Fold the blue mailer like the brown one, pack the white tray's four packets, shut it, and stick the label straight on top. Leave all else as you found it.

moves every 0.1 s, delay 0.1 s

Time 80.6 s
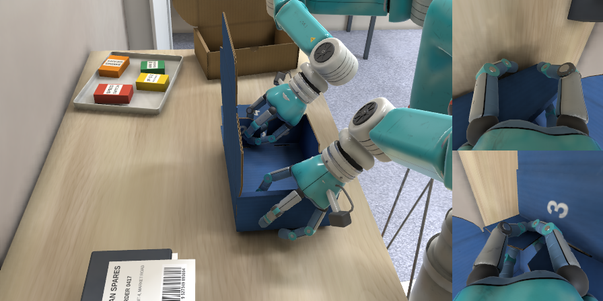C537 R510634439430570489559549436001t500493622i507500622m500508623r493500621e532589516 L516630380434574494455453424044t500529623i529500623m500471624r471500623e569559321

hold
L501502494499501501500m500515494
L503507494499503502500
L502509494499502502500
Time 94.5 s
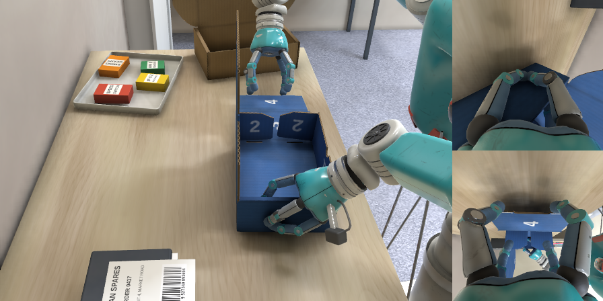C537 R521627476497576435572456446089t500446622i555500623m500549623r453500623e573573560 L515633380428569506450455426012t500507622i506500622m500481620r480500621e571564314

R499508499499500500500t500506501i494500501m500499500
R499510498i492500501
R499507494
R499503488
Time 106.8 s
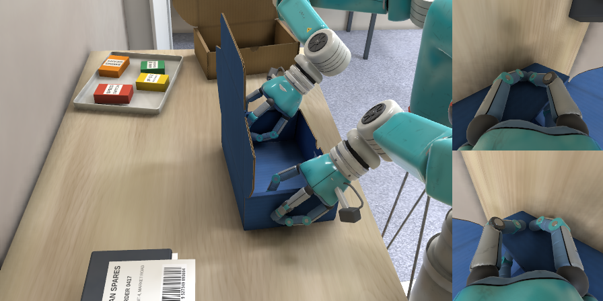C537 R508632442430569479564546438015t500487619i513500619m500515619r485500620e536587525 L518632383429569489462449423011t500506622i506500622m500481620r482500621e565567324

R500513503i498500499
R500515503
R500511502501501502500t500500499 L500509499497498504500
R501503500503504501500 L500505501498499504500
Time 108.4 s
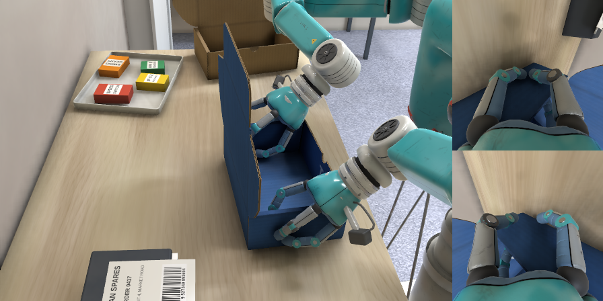C537 R510632432429569484561548437044t500472623i528500623m500528623r471500623e531589511 L519632373428568489463448423042t500523623i521500622m500468622r469500622e570565315

Lt500509500m500492501r493500501
Rt500499500i501500500m500501500 Lt500504501i506500501
R501497497502502499500t500497500i503500500m500503500r497500500 L500499501499499500500t500503501i505500501r502500501
R501495497504503497500t500499500i501500500m500501500r499500500 L500497502500499497500t500504500i505500500m500502500
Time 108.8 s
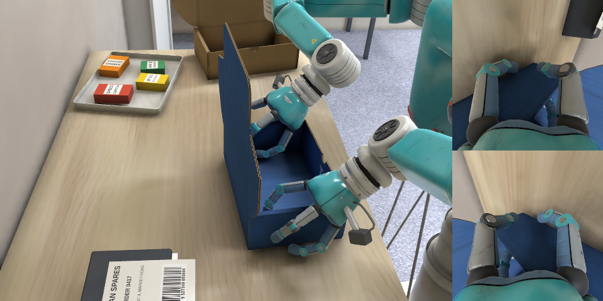C537 R509631432430570486561549438047t500470623i530500623m500530623r470500623e530589511 L519632373429569489462449423053t500530623i530500623m500463623r465500623e570564315

R501487498505503492500t500495500i505500500m500505500r495500500 L501488502501499493500t500505500i505500500m500501501r501500500
R503476498505502486500 L503475502501499487500m500502501
R506465500504502483500i504500500r496500500 L506462502502499483500
R509456502503501483500m500502500 L509453500502499482500t500499500i499500500m500501500r501500500e514466499
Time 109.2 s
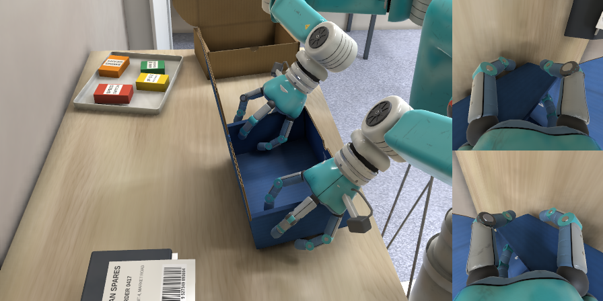C537 R511623433442581490568541439054t500466623i534500623m500534623r466500623e530582510 L521623373442581491454458422056t500534623i534500623m500465623r466500623e574557313

R509460513503501486500 L513457489504500483500t500495500i495500500m500506500r505500500
R506473529502501491500 L518467473507500484500
R503484540 L520477460509501484500t500495500i495500500m500503500r505500500
R500490551502501498500m500486499 L521482450508501484500t500495500i495500500m500500498r505500500
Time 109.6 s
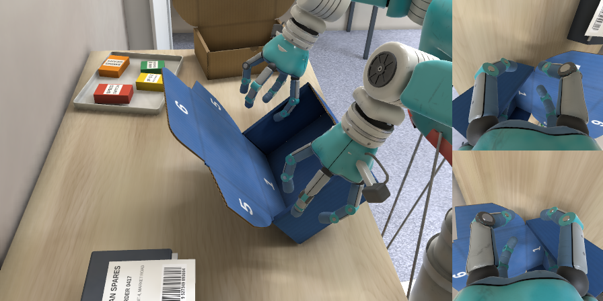C537 R514610441454588490573530439089t500466623i535500623m500568620r465500623e533574518 L528609366463593502445480419072t500529623i529500623m500444624r470500623e585549304

R495495560505501498500m500461502 L522484443507502484500t500498499i497500499m500506499r503500499
R501499497500498500500m500440506 L500500504499502501500t500498499i497500499m500527505r503500499
R500498497m500435500 Lt500502500i501500500m500533506r499500500
Rm500477497 Lt500506500i506500500m500523501r494500500
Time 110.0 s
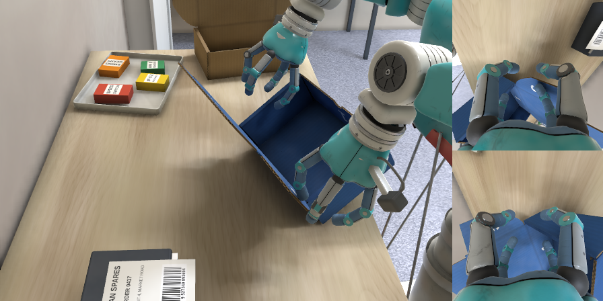C537 R514609443455589490571529436051t500466623i535500623m500530622r465500623e534573520 L529607364466594504447485416064t500527623i526500622m500449623r474500622e587549302

Rm500502501 Lt500507501i508500501m500517500r492500501
Rm500513504
R500501500501498499500t500502500i498500500m500506503r502500500 Lt500503500
R499505500502495496500t500507498i490500498m500494498r510500497
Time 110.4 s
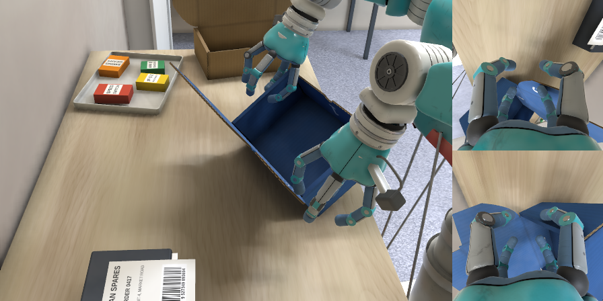C537 R514609443456589489573529438052t500466623i534500623m500531623r465500623e534573520 L530607364466594505446485417055t500534623i533500623m500465623r466500623e587550302

R497509499503492492500t500502500i498500500m500498500r503500500
R497510499504491491500i499500500m500502500
R497510500504490491500
R497510500504490491500
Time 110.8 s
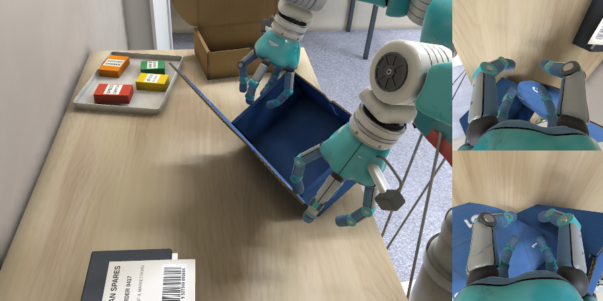C537 R513614443469594489584522450049t500468623i531500623m500530623r469500623e534576520 L529607364466594505446485418055t500534623i534500623m500466623r466500623e587550302

R498510500504491491500t500501500i499500500m500499500r501500500
R500513500504491491500t500507498i490500498m500490498r511500497 L501499500
R501515501503491492500t500505500i496500500m500496500r505500500
R502515502503492492500t500504500i496500500m500496500r504500500
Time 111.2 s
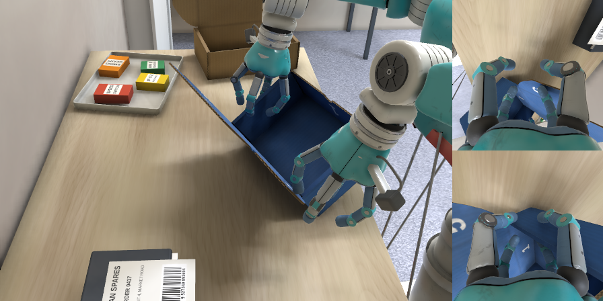C537 R513621443485598492593512465039t500473623i526500622m500526622r475500622e533579519 L530607364466594505446485418055t500534623i534500623m500466623r466500623e587550302

R502512501503493493500t500503501i498500501m500498501r502500501
R502506500t500504501i497500501m500497501r504500501 L501499500
Rt500505500i496500500m500496500
R501499501t500505500i496500500m500495500r505500500
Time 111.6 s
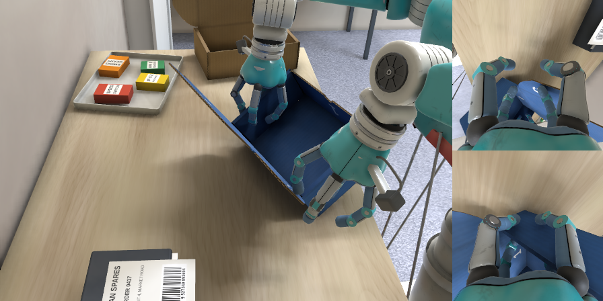C537 R513624443490599493595508469033t500477623i524500623m500523623r477500623e532581518 L530607364466594505446485418055t500534623i534500623m500466623r466500623e587550302

R501499501t500506500i495500500m500495500r506500500
Rt500505500i496500500m500495500r506500500
R501499500t500505500i495500500m500495500r506500500
Rt500506500i495500500m500495500r506500500
